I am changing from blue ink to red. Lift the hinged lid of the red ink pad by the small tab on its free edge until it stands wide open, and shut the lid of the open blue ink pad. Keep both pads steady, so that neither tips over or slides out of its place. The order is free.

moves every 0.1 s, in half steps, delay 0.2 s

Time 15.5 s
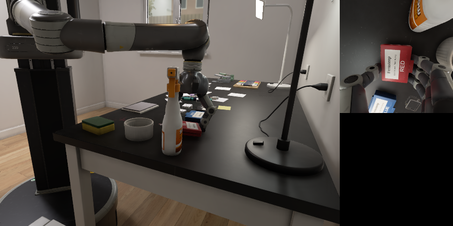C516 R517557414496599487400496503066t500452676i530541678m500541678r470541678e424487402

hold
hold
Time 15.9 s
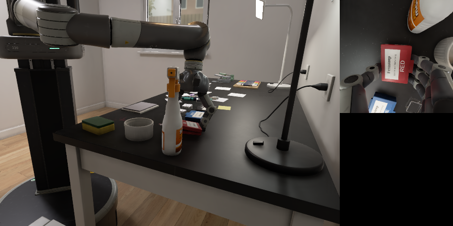C516 R517557415494598481400494503066t500452676i530541678m500541679r470541678e426484403

hold
hold
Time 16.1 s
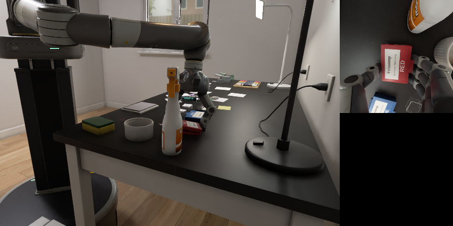C516 R517557415494598481400494503066t500452676i530541678m500541679r470541678e426484402

Rt500510499i500495499m500495499
Rt500504500i500498500m500498500r500497500
Rt500499500i500501500m500501500r500501500
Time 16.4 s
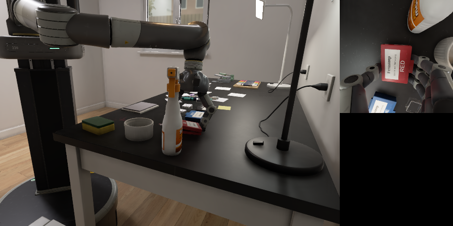C516 R517557415494598481400494503066t500452676i530541678m500541679r470541678e426484402

Rt500498500i500502500m500502500r500502500
Rt500497500i500503500m500503500r500503500
Rt500497500i500504500m500504500r500504500
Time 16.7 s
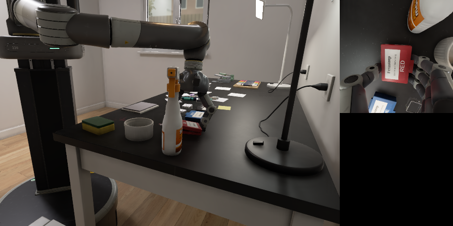C516 R517557415494598481400494503068t500451676i530542678m500542679r470542678e426484403

Rt500497500i500503500m500503500
Rt500499500r500503500
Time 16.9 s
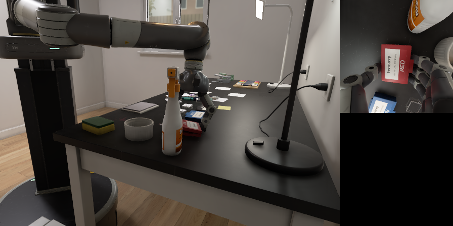C516 R517557415494598481400494503072t500449676i530544678m500544679r470543678e426484403

Rt500501500r500503500
Rr500502500
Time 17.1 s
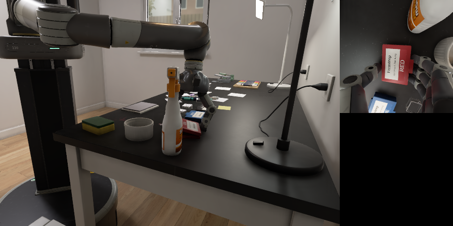C516 R517557415494598481400494503074t500448676i530546678m500546679r470546678e426484403

Rr500501500
Ri500502500m500503500r500502500
Rt500501500r500501500
hold
R501496504507502495500
R504490511517504487500
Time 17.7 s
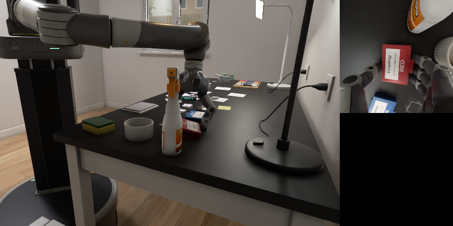C516 R517557415494598481400494503076t500449676i530547678m500548679r470548678e426484403

R504486511523504488500
R503486513522500494500m500500499
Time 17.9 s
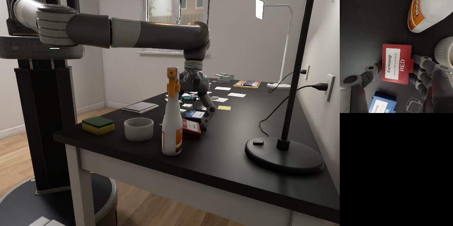C516 R517556416498599487400498504076t500449676i530548678m500548679r470548678e423487401

R506478509515498495500
R507468504509496494500
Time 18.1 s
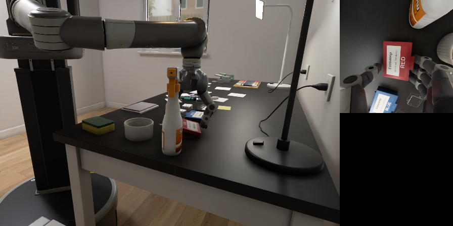C516 R518555417500600493400500505076t500449676i530548678m500548679r470548678e421488400

R508460500506494491500
R512462500502494490500e493494493
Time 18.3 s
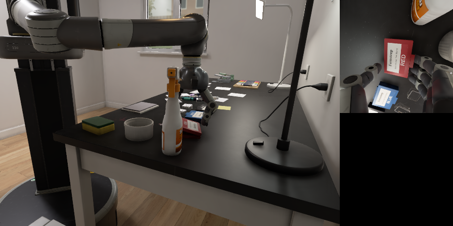C516 R519552418502600498400502504076t500449676i530548678m500548678r470548678e420487399

R518462502500494490500e498496498
R522464502498494489500
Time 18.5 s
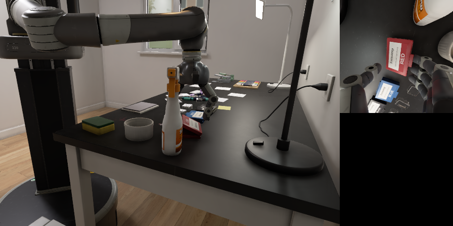C516 R520548418506600500400506501076t500449676i530548678m500548678r470548678e419486398

R526468501498496487500
R529472500500498488500
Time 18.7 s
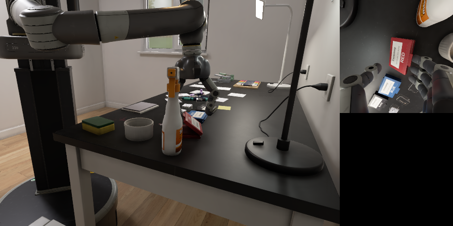C516 R522544418510600500400510499076t500449676i530548678m500548678r470548678e420486398

R531476500500500490500
R533480499498500489500
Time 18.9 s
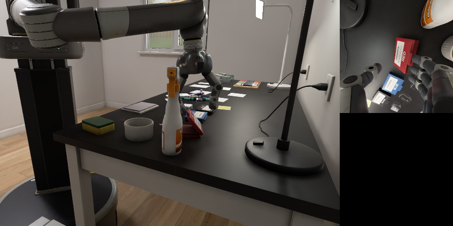C516 R525540418514599499401514498076t500449676i530548678m500548678r470548678e420485398

R533484499498500489500
R535488499500500488500
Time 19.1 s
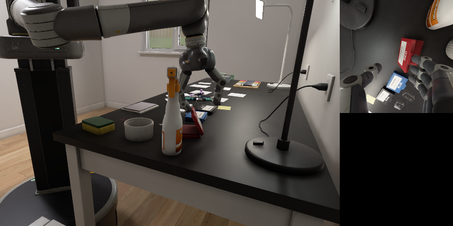C516 R529538418518598499402518497076t500449676i530548678m500548678r470548678e421484399

R535492499500500488500
R535496497498500487500e510516512
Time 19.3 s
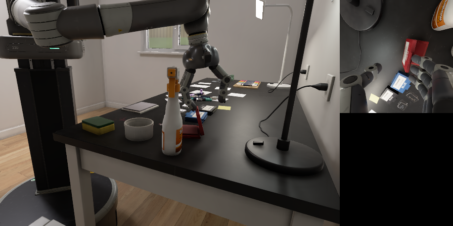C516 R533536418522598499402522497076t500449676i530548678m500548678r470548678e423484400

R537500497498500487500
R537506499500500488500
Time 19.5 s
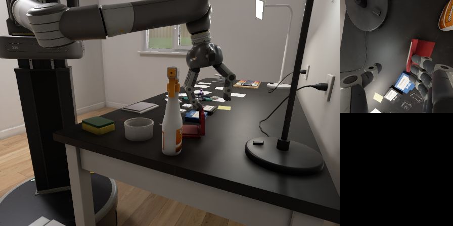C516 R537535418526597499403526497076t500449676i530548678m500548678r470548678e424486401

R535510497500502488500
R533512499500504488500
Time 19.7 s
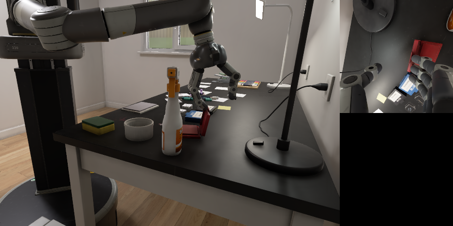C516 R541536418530595499405530497076t500449676i530548678m500548678r470548678e425487403

R533518499501504486500
R533526499501504486500
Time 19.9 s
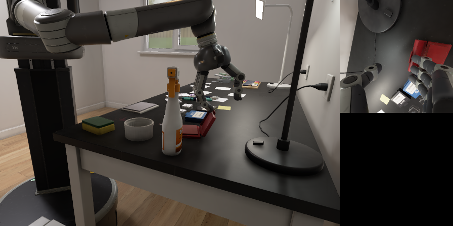C516 R546537417534594499406534498076t500449676i530548678m500548678r470548678e426489404

R523522497500502490500
R513512498499500494500
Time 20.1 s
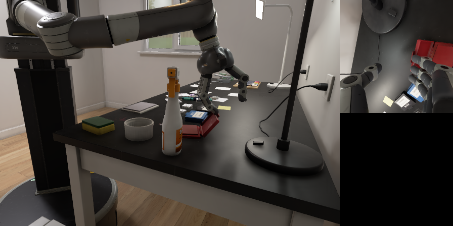C516 R549539417539592498408539500076t500449676i530548678m500548678r470548678e426492406

hold
hold
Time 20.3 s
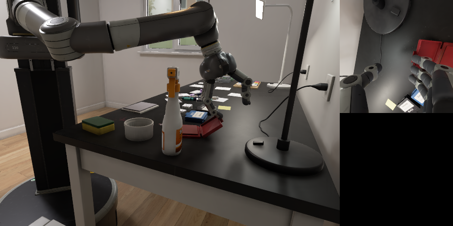C516 R552541417541591498409541500076t500449676i530548678m500548678r470548678e426493406

R494482527500502508500t500498500i500503500m500502500r500503500e514486509
R486464556501502516500t500489500i500511500m500511500r500512500e531464517
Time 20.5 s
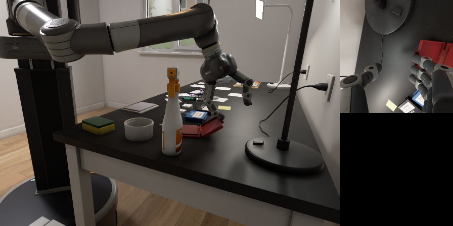C516 R552541417542591498409542500076t500449676i530548678m500548678r470548678e426494406

R483462582501502523500t500483500i500517500m500517500r500518500e542448525
R479472594503502527500e548448536
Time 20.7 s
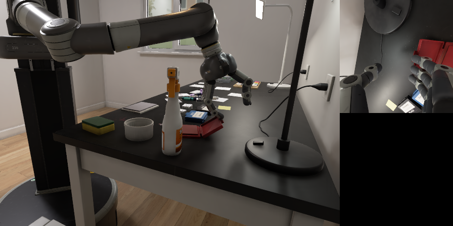C516 R551539421538592498408538501077t500449676i530549678m500549678r470549678e429490408

R478480600501502527500e552454545
R477490603501502527500m500503500e552460554
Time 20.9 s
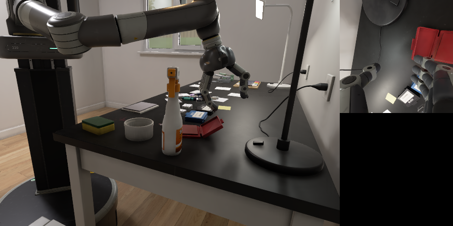C516 R548535433528596499404528502103t500436676i530562679m500562678r470563678e434485412

R476500605503502527500e549466559
R478508598503502527500e549474567
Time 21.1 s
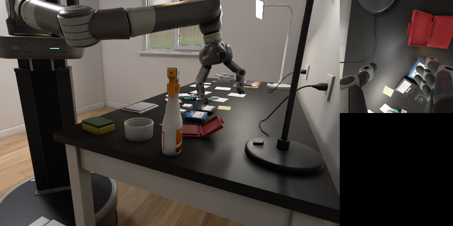C516 R546534441521598499402521503108t500434676i530564678m500565678r470565678e440480417

R482518576501502523500
R489522555501500516500
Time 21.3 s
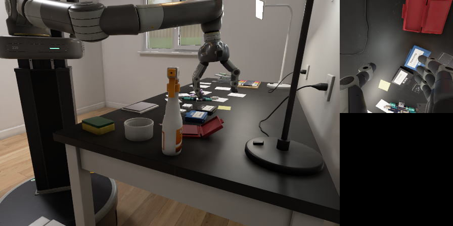C516 R544534453511599500401511504109t500433676i530565678m500565678r470566678e445478424

R492516527
hold
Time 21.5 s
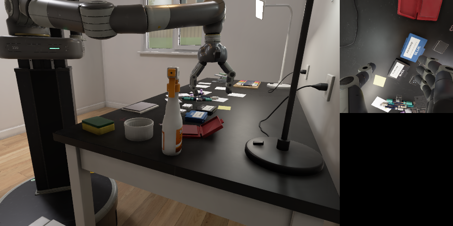C516 R542537462501600500400501505110t500433676i530565678m500565678r470566678e448477429

hold
hold
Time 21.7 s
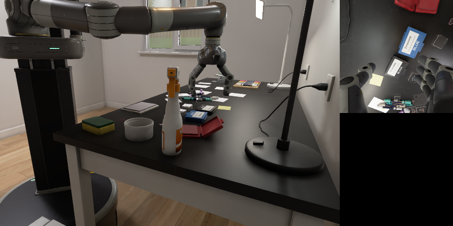C516 R541538463500600500400500504110t500433676i530565678m500565678r470566678e448477430

R500500502500500502500
hold
